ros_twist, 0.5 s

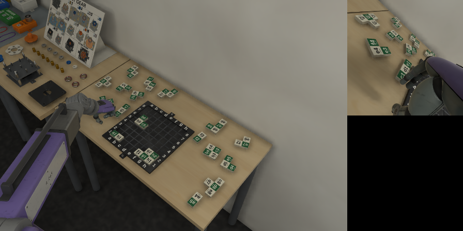R 685 246 853, 4 -1 -100, 99 -12 4, 39, tips 15 21 122, 23 74 123, 7 75 122, -9 32 78, -18 32 70. Base. Camera 17 -455 1907, 59 32 -74, 50 -87 2

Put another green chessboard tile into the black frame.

twist: {linear: {x: 0.096, y: 0.261, z: -0.012}, angular: {x: 0.00, y: 0.01, z: -0.13}}
gripper: {position: 0.039}
thumb: {thumb_x: 0.000, thumb_y: 0.000, thumb_z: 0.000}
index: {index_x: 0.000, index_y: 0.000, index_z: 0.000}
middle: {middle_x: 0.000, middle_y: 0.000, middle_z: 0.000}
ring: {ring_x: 0.000, ring_y: 0.000, ring_z: 0.000}
little: {little_x: 0.000, little_y: 0.000, little_z: 0.000}
cmd_vel: {linear: {x: 0.000, y: 0.000}, angular: {z: 0.000}}
